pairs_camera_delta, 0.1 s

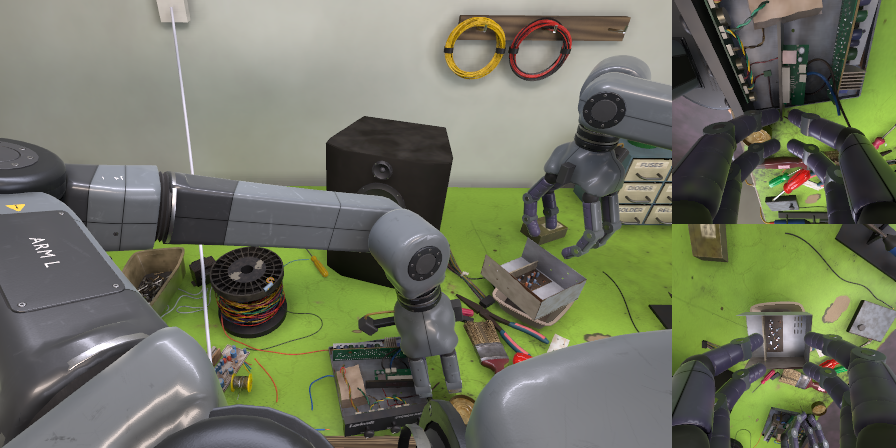R 400 20 773, 1 81 59, 48 51 -71, 51, tips 22 -35 176, 22 35 176, -22 35 176, -22 -35 176. L 161 238 692, 26 78 57, 3 -59 81, 9, tips 22 14 175, 22 -15 176, -22 -13 175, -22 14 175. Camera 643, 1 -81 -59

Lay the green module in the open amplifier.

R: position x=+0 y=+0 z=+0 grip=-1 thumb thumb_x=+0 thumb_y=+0 thumb_z=+0 index index_x=+0 index_y=+0 index_z=+0 middle middle_x=+0 middle_y=+0 middle_z=+0 ring ring_x=+0 ring_y=+1 ring_z=+0 | L: position x=+1 y=-13 z=-10 grip=+1 thumb thumb_x=+0 thumb_y=+1 thumb_z=+0 index index_x=+0 index_y=+1 index_z=+0 middle middle_x=+0 middle_y=-1 middle_z=+0 ring ring_x=+0 ring_y=+1 ring_z=+0
